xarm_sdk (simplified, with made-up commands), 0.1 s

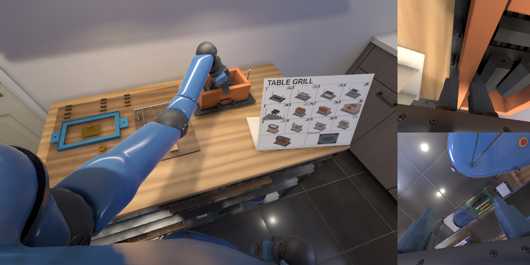R 175 -214 780, 0 0 -100, 0 100 0, 94. L 768 48 978, 24 -40 -88, 86 51 0, 20. Base. Camera 102 17 1529, 57 14 -81, 24 -97 0
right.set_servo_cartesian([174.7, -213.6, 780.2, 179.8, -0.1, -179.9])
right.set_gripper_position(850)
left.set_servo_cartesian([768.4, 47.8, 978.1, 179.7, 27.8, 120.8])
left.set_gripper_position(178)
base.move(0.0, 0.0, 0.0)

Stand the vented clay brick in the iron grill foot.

right.set_servo_cartesian([174.5, -213.7, 780.3, 179.8, 0.0, -179.9])
left.set_servo_cartesian([768.6, 47.8, 977.7, 179.7, 27.9, 120.8])
left.set_gripper_position(268)
base.move(0.1, -0.2, 0.0)
